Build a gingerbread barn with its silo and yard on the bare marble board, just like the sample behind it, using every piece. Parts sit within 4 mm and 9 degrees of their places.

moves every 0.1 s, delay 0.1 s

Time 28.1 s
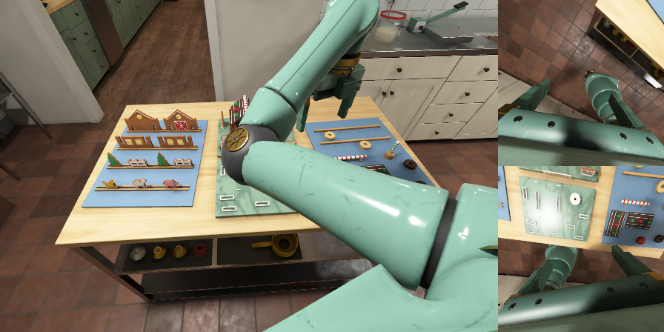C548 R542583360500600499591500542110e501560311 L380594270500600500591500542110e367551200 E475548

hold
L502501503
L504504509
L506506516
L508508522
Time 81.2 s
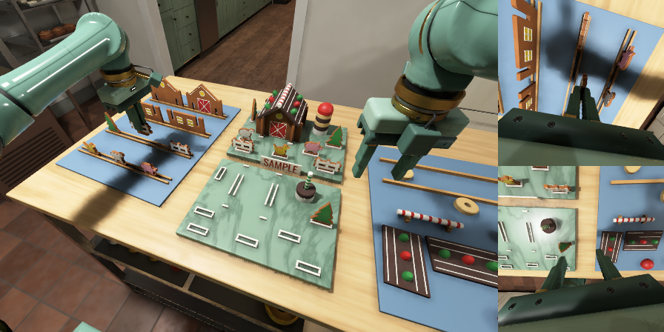C546 R558572311500600501600500491055e612526259 L432589373500600502461502408006e395550311 E520546

R541500465 L544490460498499499500
R535500470 L544492461
R529500475 L545494461
R521500483 L545495461499500499500
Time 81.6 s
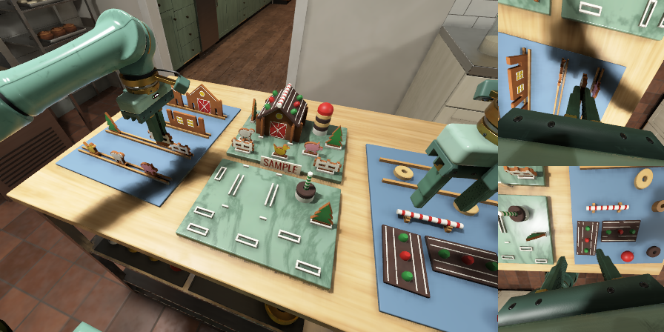C546 R574572298500600501600500491055e624527242 L451586356500600501462501407006e396548313 E520546

R514499489 L545495460
R507499494 L545497461499499500500
L545498461
L545499461
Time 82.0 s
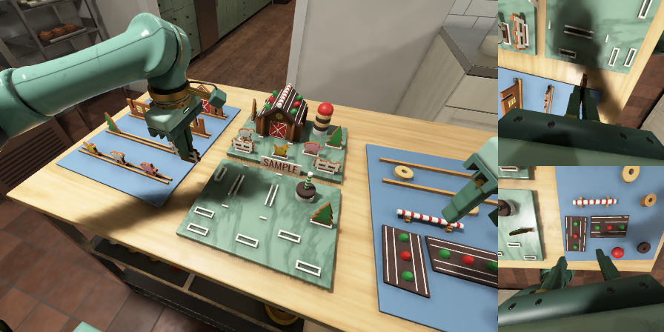C546 R579572293500600500600500491055e626527238 L470584340500600501463500407006e405545318 E520546

L545499460
L544500460499499499500
L545502460e542499514
L545504461e547501512
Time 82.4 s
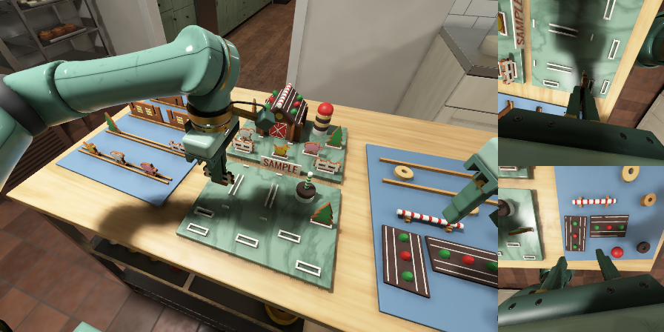C546 R579572293500600500600500491055e626527238 L487584325500600500464500407006e416543323 E520546

L545505461e549499510
L544506461500499499500e552500506
L544508462
L543511463
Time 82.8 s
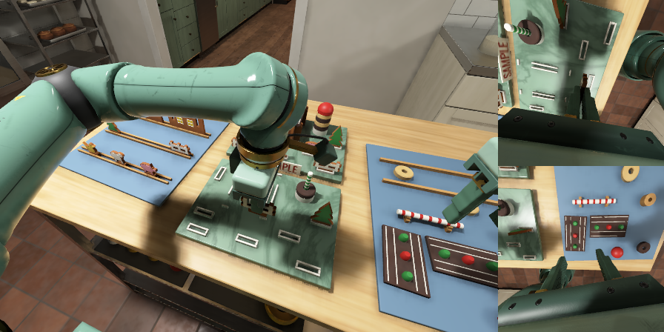C546 R579572293500600500600500491055e625527238 L506586308499600500465500406006e437543327 E520546

L540515465
L533519471e540515492
L524520478e529519492
L513518488
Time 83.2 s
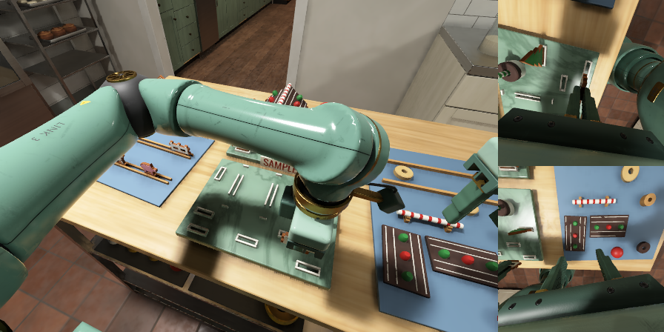C546 R579572294500600500600500491055e625527238 L523593294499600500465500406006e458546325 E520546

L506515495
L502508498
hold
L500500499
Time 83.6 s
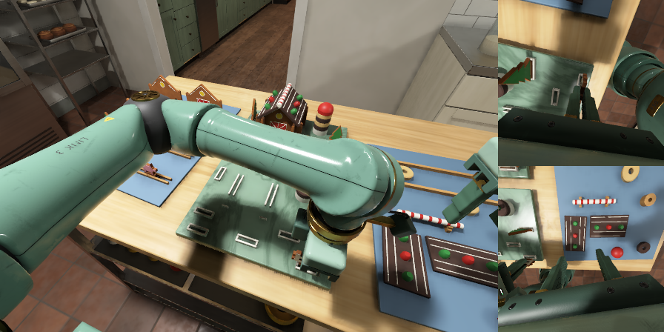C546 R579572293500600500600500491055e625527238 L527599291500600500465500406006e463551324 E520546

hold
L500500500
L500502500
L500504500
L500505500
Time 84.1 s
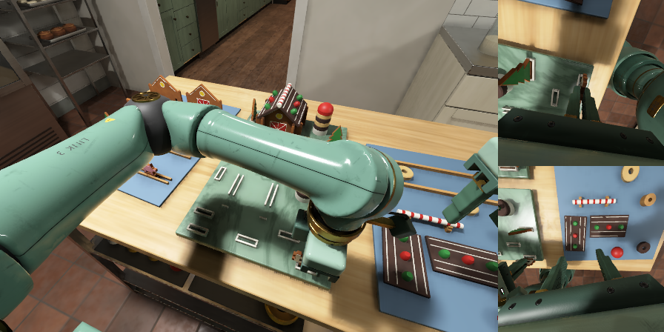C546 R579572293500600500600500491055e625527238 L527600291500600500465500406006e463551323 E520546

L500504500500499500500
L500503500
L500501501
L501502502
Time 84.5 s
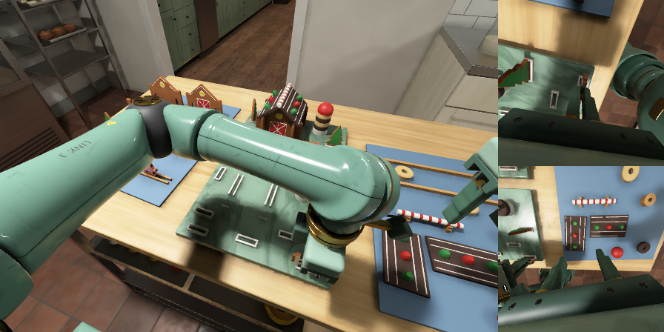C546 R579572293500600500600500491055e625527238 L527602291500600500466500406006e463553323 E520546

L501502503
L500502501
L500503500501500500500
L500504499
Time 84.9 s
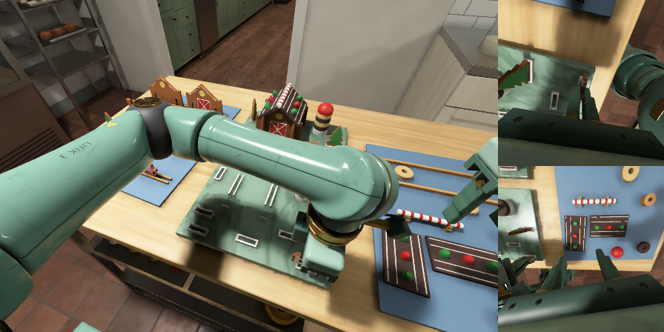C546 R579572293500600500600500491055e626527238 L527602291500600499466499406006e462553323 E520546

L500504499
L499503499
hold
hold
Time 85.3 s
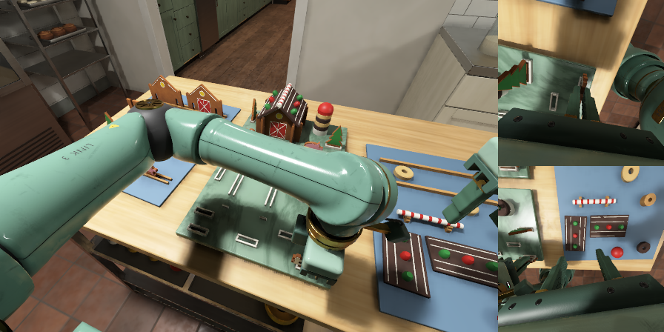C546 R579572293500600500600500491055e626527238 L527604291500600501466501406006e463554323 E520546

L500500500500500500500
hold
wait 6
R506503504500501500500 L500500500500500500517
R514507510500502500500 L500499500
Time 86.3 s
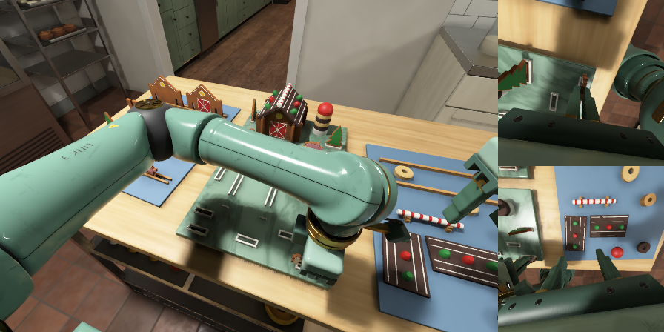C546 R580572294500600500600500491055e626527238 L527604291500600501466501406006e463554323 E520546

R525511517500503500500 L500493499
R533515523501504500505 L499486499
R539519527501506500500 L499474499
R543523530501506499500 L500463500
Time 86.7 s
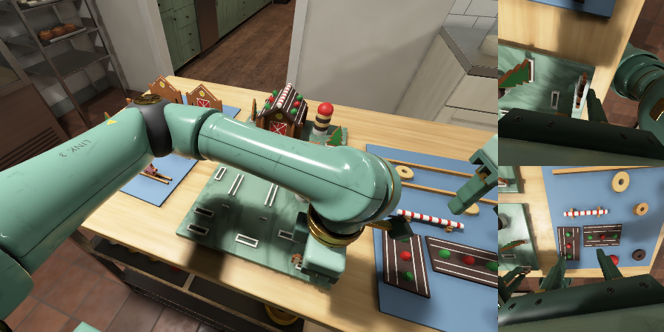C546 R589577300499600500599501487060e626531238 L527601291500600501466501406023e463551323 E520546

R544525531501506499500 L500457500
R544526531501506499500 L500454500e502464500
R543528530501506499500 L500458500e500468499
R539529527501505499500 L500466500e500474498
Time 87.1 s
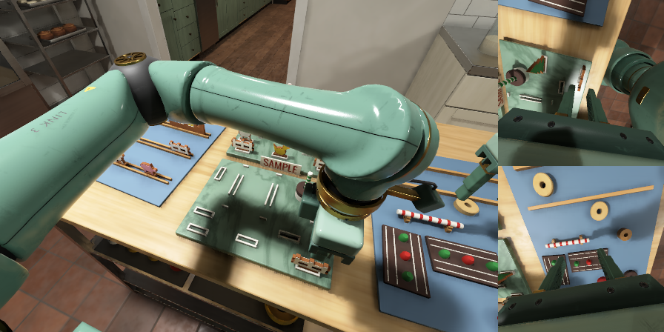C546 R608588314499600500597501478060e624538243 L527583291500600501466501406023e463536324 E520546

R532528523502504499500 L499475500
R524526516502503499500 L499484499
R515521510501502499500 L500492500
R507515505501501499500
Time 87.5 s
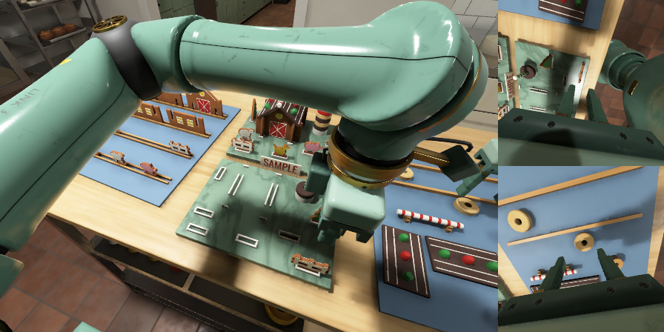C546 R622600323499600500596501471060e619545251 L527571291500600500466501406023e463527323 E520546

R502508502
L499500499
hold
hold
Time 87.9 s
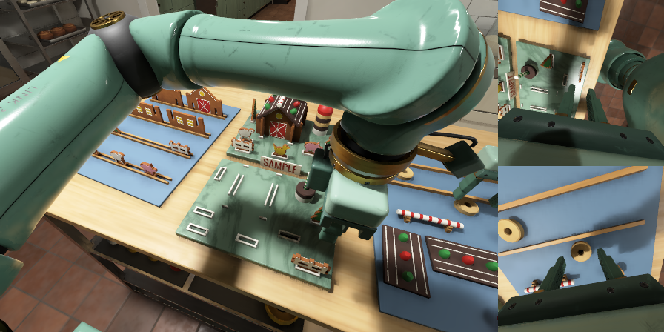C546 R624604325500600501596501471060e618547252 L527571291500600500465500406023e463527323 E520546

R500508500499500500497
R500516500498500500496
R500517500
R500513500
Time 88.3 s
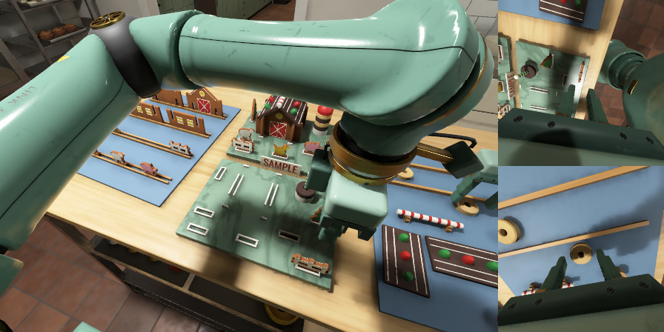C546 R624608325500600499596500471056e617549253 L527571291500600500466500406023e463527323 E520546

R500508500
hold
R499499500
R499499500500500500497
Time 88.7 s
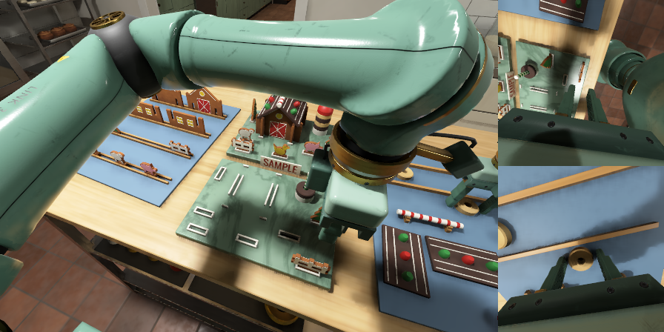C546 R624612325500600499596500471056e616551254 L527571291500600500466500406023e463527323 E520546

R500499499500500500496
R500499499500500500497
hold
R500499500500500500497
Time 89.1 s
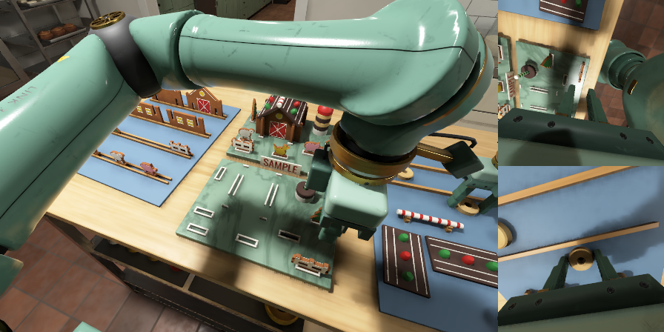C546 R624612325500600499596500471050e616551253 L527571291500600500466500406023e463527323 E520546

hold
R499499500500500500497
hold
R500499499500500500497
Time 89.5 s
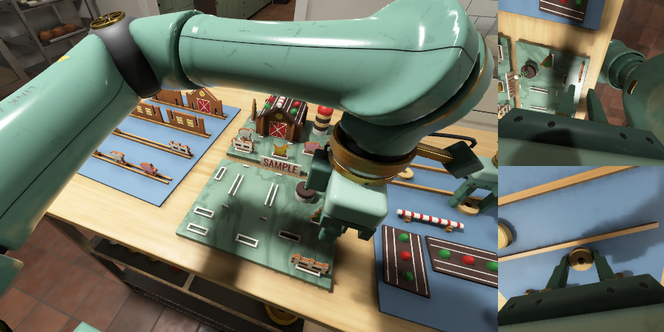C546 R624612325500600499596500471044e616551254 L527571291500600500466500406023e463527323 E520546

hold
hold
hold
E491501
E467503
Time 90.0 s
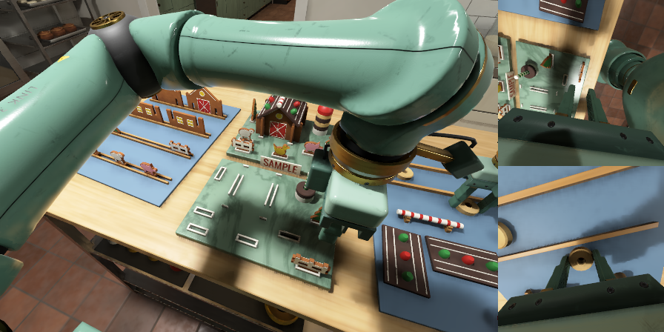C546 R624612325500600499596500471043e616551254 L527571291500600500466500406023e463527323 E520546

E436506
E409508
E399509
E409508
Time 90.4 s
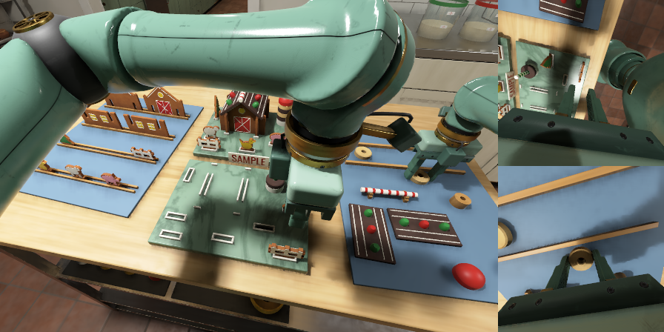C548 R594611356500600499600500498043e606550285 L509570297500600500493500400023e439526310 E504547

E437506
hold
hold
hold
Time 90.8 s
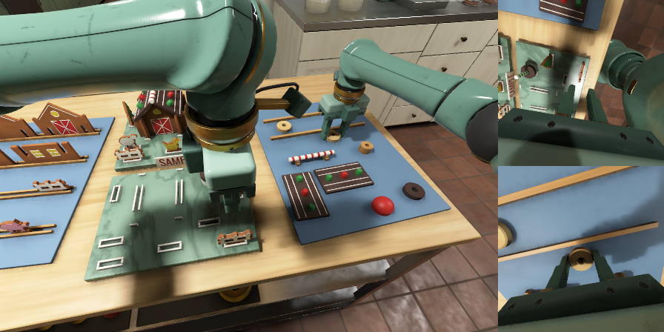C549 R558611376500600499597500524043e588550311 L492570297500600500519500402023e421526293 E489549

hold
hold
hold
R499492499 L493500499
R496483498 L483500499
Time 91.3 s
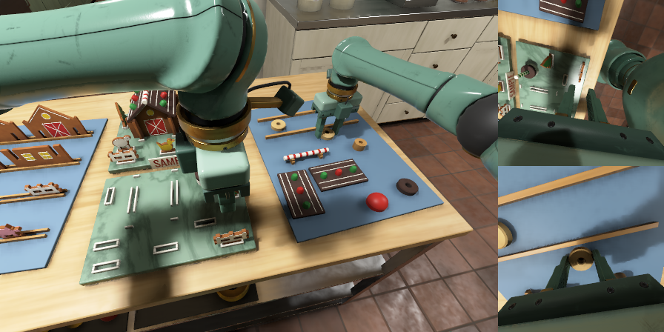C549 R556611377500600499597500525043e587550312 L490570297500600500520500402023e420526291 E488549

R488473494 L471499499
R479467488500499500500 L461499498e463504486
R469466483500498500500 L452499498e458507481
R462468479500497500500 L446500497e454509475
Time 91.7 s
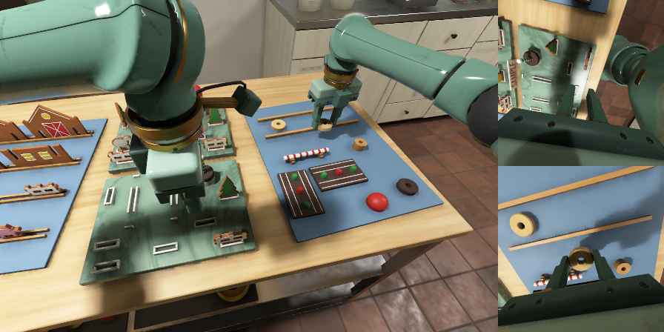C549 R549599374500600499597500526043e588545313 L477570297500600501520501402023e408527288 E488549

R456471477500496500500 L444500498
R453473475499496500500 L444499497
R453478474499497500500 L446499498499500501500
R452480474499497501500 L449500498
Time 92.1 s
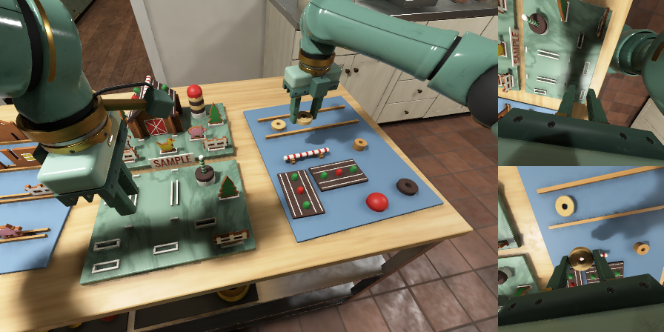C549 R530587364501600500595500531043e584538315 L453570297501600501520501402023e388530275 E488549

R452483475499496501500 L457500498
R452485474500496500500 L465499499e482506476
R451487474500496500500 L475499499e488506483
R450489473500496500500 L484500499
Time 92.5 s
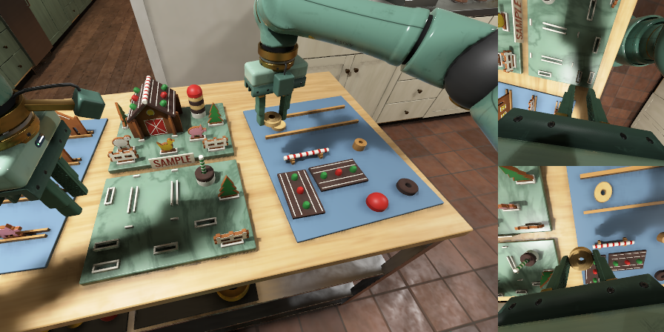C549 R509580354501600500593500536043e574532317 L435570296500600500520500402023e376533261 E488549

R450492474500496501500 L492500499
R451496474500497501500
R453502475500497500500
R456507477500496500500
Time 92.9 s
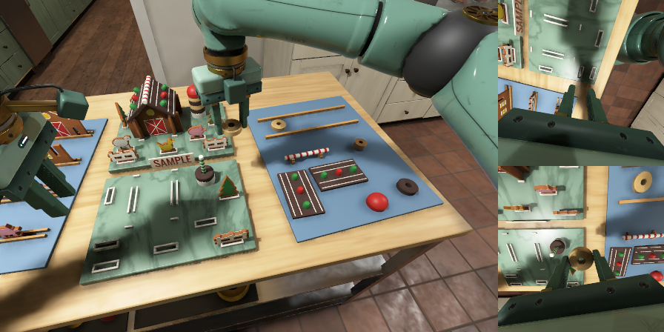C549 R488577343500600500591500541043e558528318 L432570296500600500520500402023e373534258 E488549

R466514482500497501500
R476518487
R487518493500499501500
R495514497
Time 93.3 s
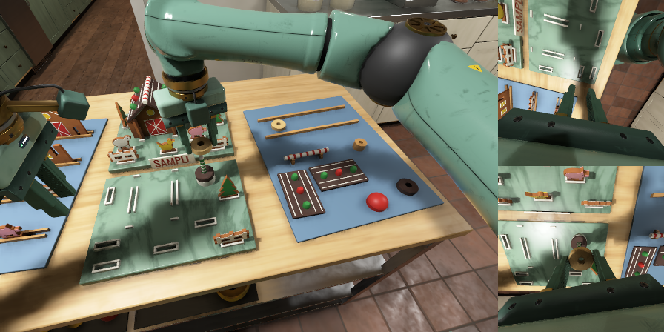C549 R474584336500600500590500544043e545531317 L432570296500600500520500402023e374534258 E488549

R499507499
hold
R501500500
hold
hold
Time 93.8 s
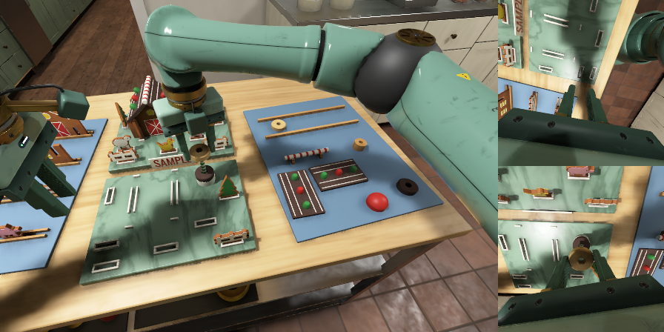C549 R474587335500600500589500545043e544533317 L432570296500600500520500402023e374534258 E488549

hold
R500502500
R499505500500500499500
R499508500
R500511500
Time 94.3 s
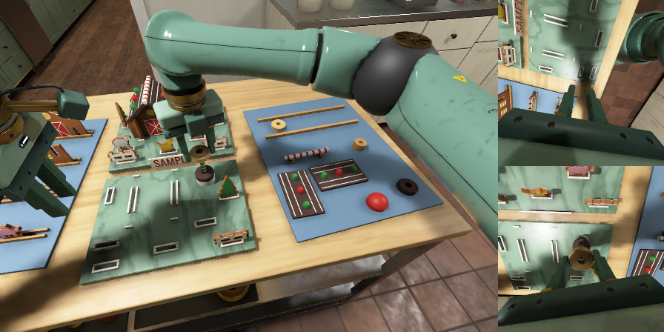C549 R473589336501600500589499545043e543534317 L432570296500600500520500402023e374534258 E488549

R501516499
R501519499
R500519499
R500516500
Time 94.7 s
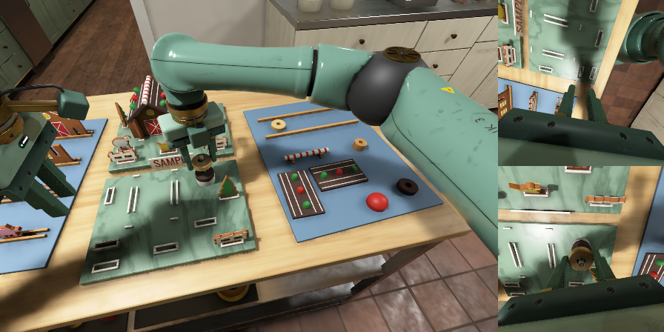C549 R473596335501600500589499545043e543538317 L432570296500600500520500402023e374534258 E488549

R500511500
R501508499
Re501507500
hold
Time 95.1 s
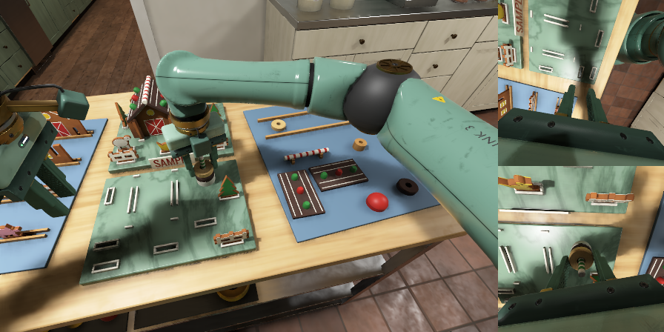C549 R474601335501600500589499545043e543542317 L432570296500600500520500402023e374534258 E488549

hold
hold
R500500500500500500512
hold
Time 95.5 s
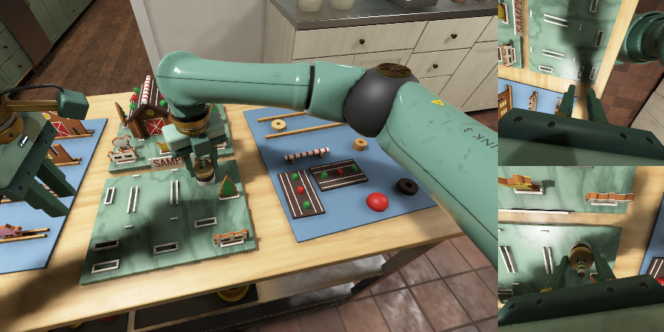C549 R474601335501600500589499545046e543543317 L432570296500600500520500402023e374534258 E488549

hold
R500499499
R500494499
R500486499
R504477499
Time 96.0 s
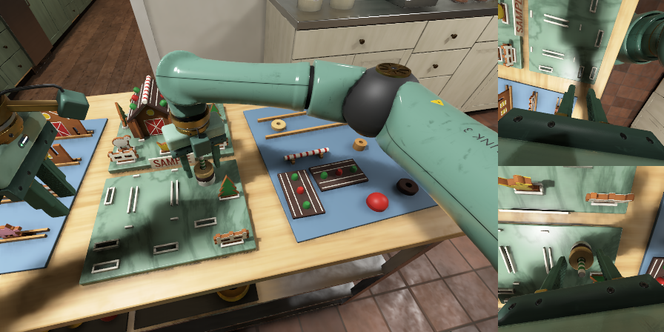C549 R473600335501600500589499545055e543542317 L432570296500600500520500402023e374534258 E488549

R510468499
R521464499
R536467499
R548473498499499500500
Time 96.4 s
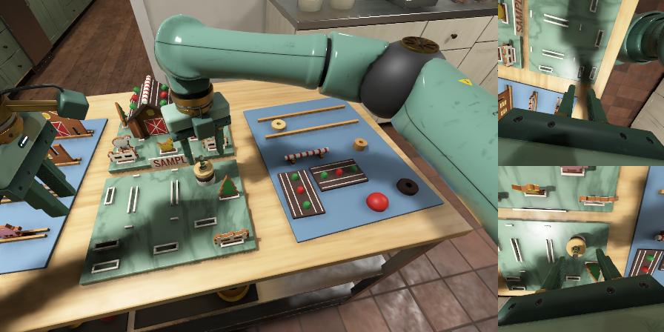C549 R478587335501600500589499545055e548534318 L432570296500600500520500402023e374534258 E488549

R555481497
R558487497499500500505
R560492496
R561496496500499499500
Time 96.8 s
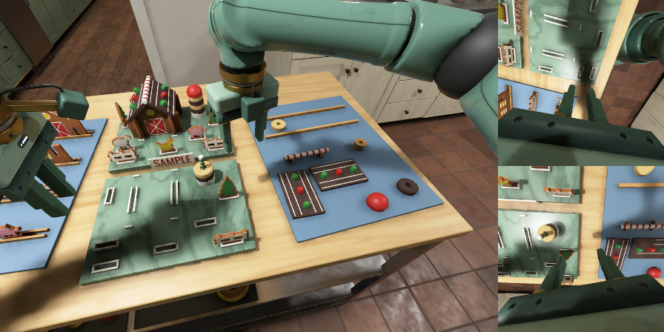C549 R500578334500600500589500546060e571528317 L432570296500600500520500402023e374534258 E488549

R561500497e553506483
R561503497499499499500e552510479
R561505497
R560507497
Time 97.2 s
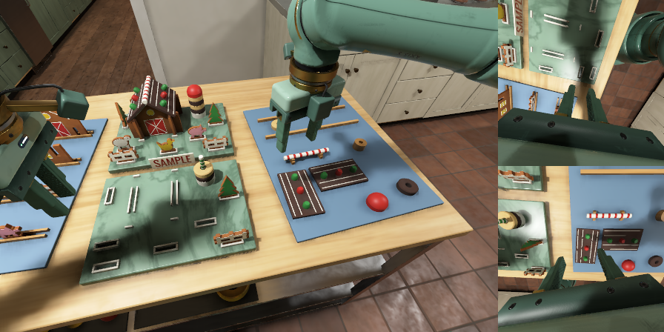C549 R526578333500600500588500547060e595530310 L432570296500600500520500402023e374534258 E488549

R560509496500499499500
R560511496
R559513497
R559516497
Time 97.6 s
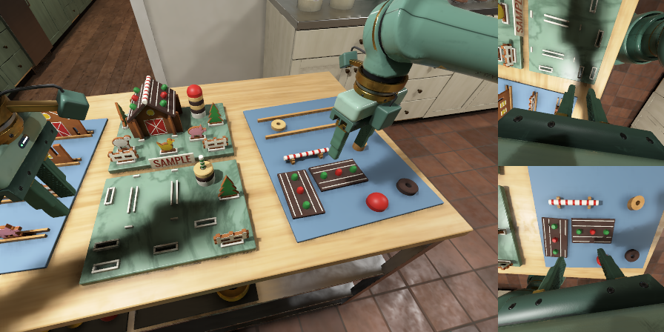C549 R552582332500600501588500548060e614534296 L432570296500600500520500402023e374534258 E488549

R558518497
R555520497500499500500
R553524497
R545525498500499499500
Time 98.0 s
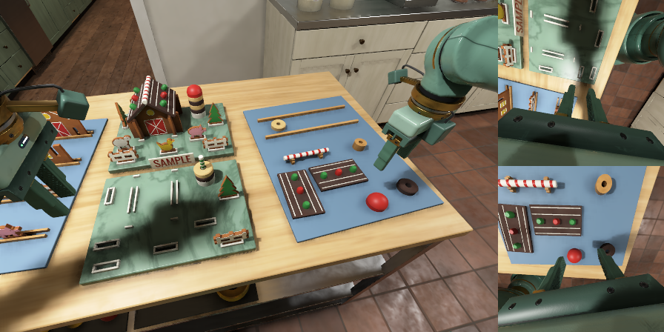C549 R576589331499600500587501548060e627538278 L432570296500600500520500402023e374534258 E488549

R535526498
R523523499
R512518499
R504512499
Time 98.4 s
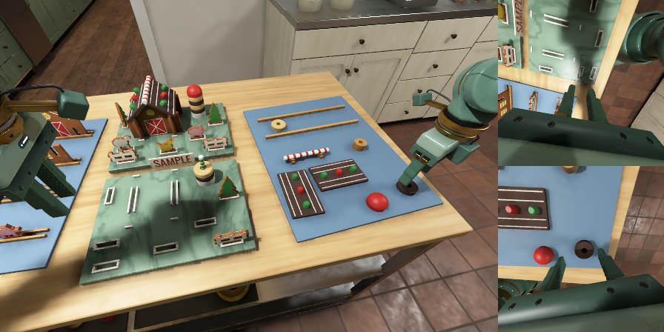C549 R592601330500600500587501549060e631540269 L432570296500600500520500402023e374534258 E488549

hold
hold
R500499500
hold
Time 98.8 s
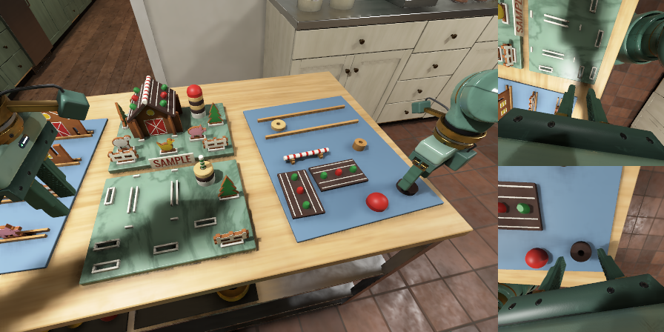C549 R593604330500600500587500549060e632540269 L432570296500600500520500402023e374534258 E488549

R500504500500500500497
R500512500500500500496
R500516501
R500516500500500500497
